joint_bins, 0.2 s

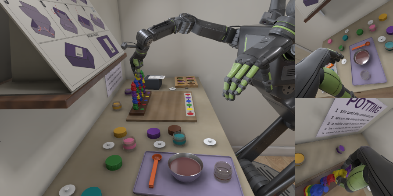R joints 111 14 -123 58 88 -90 109, 632 -218 184, -1 1 -100, 33 -94 -1, 9, tips 15 29 124, 15 61 125, 6 45 64, -10 42 58, -22 42 52. L joints 37 86 -4 118 84 -88 28, 397 400 273, 0 0 -100, -100 0 0, 96, tips 15 12 123, 21 -106 124, 4 -106 125, -13 -107 122, -28 -104 102. Torso joints 349. Base. Camera 714 834 458, -12 -92 -37, -99 15 -6

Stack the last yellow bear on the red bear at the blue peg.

128 127 127 129 127 128 127 0 128 128 128 128 128 128 128 128 128 128 128 128 128 128 128 128 128 128 128 128 128 128 255 128 128 128 128 128 128 128 128 128 128 128 128 128 128 128 128 128 128 128
